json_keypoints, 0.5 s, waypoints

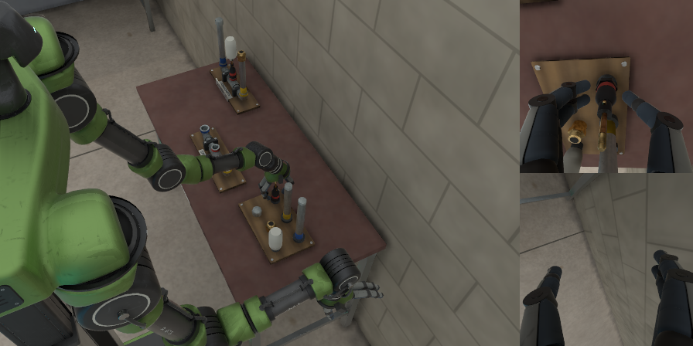R 582 -235 947, 55 -11 -83, 82 -13 56, 126, tips 0 -75 146, 12 74 147, -12 74 147. L 612 287 799, -4 1 -100, 99 -14 -4, 45, tips 0 32 145, 12 -31 147, -12 -31 147. Base. Camera 154 -593 2129, 26 58 -78, 90 -43 -1
{"right": {"points": [515.8, -222.7, 1047.0, 521.7, -226.3, 906.6, 641.5, -244.6, 988.2], "thumb": [0.0, -74.9, 145.6], "index": [11.5, 73.7, 146.7], "middle": [-11.5, 73.7, 146.7]}, "left": {"points": [617.3, 285.8, 918.7, 644.7, 282.1, 797.5, 580.3, 291.3, 800.2], "thumb": [0.0, 31.6, 145.3], "index": [11.5, -30.6, 146.5], "middle": [-11.5, -30.6, 146.5]}, "base": [0.0, 0.0, 0.000]}

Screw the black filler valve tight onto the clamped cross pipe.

{"right": {"points": [515.1, -222.7, 1047.2, 521.1, -226.1, 906.9, 640.9, -244.6, 988.5], "index": [11.5, 73.6, 146.8], "middle": [-11.5, 73.6, 146.8]}, "left": {"points": [618.9, 285.7, 918.5, 640.7, 282.1, 797.3, 585.3, 290.5, 800.0], "thumb": [0.0, 26.6, 145.3], "index": [11.5, -25.6, 146.5], "middle": [-11.5, -25.6, 146.5]}, "base": [0.1, 0.1, 0.000]}
